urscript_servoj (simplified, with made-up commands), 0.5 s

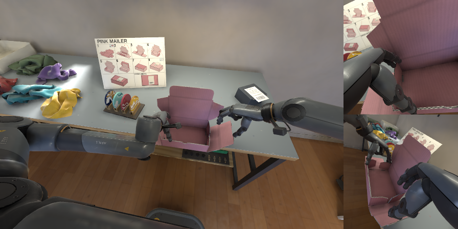R joints 61 92 -73 129 115 -27 -17, 474 -150 157, -9 29 -95, 59 78 18, 58, tips 17 5 124, 27 80 125, 6 80 125, -13 40 67. L joints 41 63 -77 133 8 -73 117, 482 93 78, 13 -27 -95, -95 -31 -5, 96, tips 17 13 121, 29 -106 123, 6 -107 125, -13 -40 67. Torso joints 638. Base. Head 10 50. Camera 123 14 608, 63 11 -77, 17 -98 0
right: servoj([1.0645, 1.6073, -1.2772, 2.2554, 2.0157, -0.4678, -0.3026])
right: rq_move(100)
right: set_thumb([0.017, 0.005, 0.124])
right: set_index([0.027, 0.080, 0.125])
right: set_middle([0.006, 0.080, 0.125])
right: set_ring([-0.013, 0.040, 0.067])
left: servoj([0.7151, 1.1063, -1.3507, 2.3148, 0.1416, -1.2697, 2.0348])
left: rq_move(0)
left: set_thumb([0.017, 0.013, 0.121])
left: set_index([0.029, -0.106, 0.123])
left: set_middle([0.006, -0.107, 0.125])
left: set_ring([-0.013, -0.040, 0.067])
set_torso([0.638])
set_base([0.000, 0.000, 0.0000])
set_head([0.1737, 0.8740])

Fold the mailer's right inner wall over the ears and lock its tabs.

right: servoj([0.4852, 1.4620, -0.6916, 1.7394, 2.6452, -1.0250, -1.4309])
right: rq_move(121)
right: set_thumb([0.017, 0.014, 0.124])
right: set_index([0.027, 0.081, 0.125])
right: set_middle([0.006, 0.081, 0.125])
right: set_ring([-0.013, 0.040, 0.066])
left: servoj([0.7151, 1.1003, -1.3527, 2.2941, 0.1612, -1.2517, 2.0289])
left: rq_move(19)
left: set_thumb([0.016, 0.010, 0.122])
left: set_index([0.030, -0.105, 0.124])
left: set_middle([0.006, -0.106, 0.126])
left: set_ring([-0.013, -0.040, 0.066])
set_base([0.000, 0.000, 0.0003])
